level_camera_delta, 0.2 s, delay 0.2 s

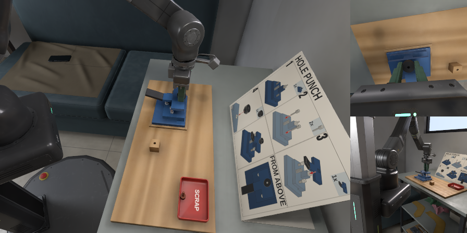R 36 475 492, 0 100 0, -15 0 -99, 28. Camera 1346, 2 77 64, 100 -3 0

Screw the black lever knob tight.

R498501500501557501489
